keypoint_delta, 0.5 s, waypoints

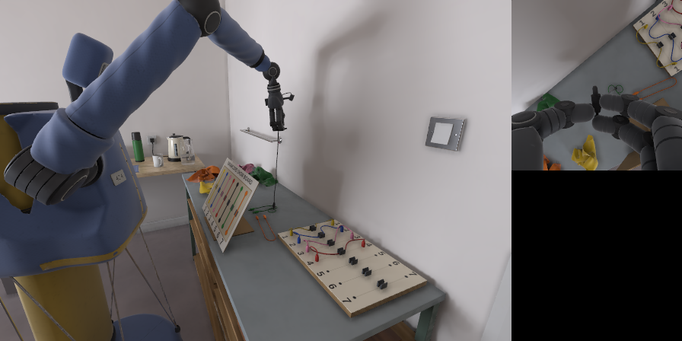R 116 151 1164, 18 97 14, -30 19 -93, 1, tips 0 -15 158, 15 13 160, -15 5 159. Base. Camera 566, 0 29 96, 100 1 0

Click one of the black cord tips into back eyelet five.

R493442505500498508511497515t500501499i500498499m500500500 B500500499
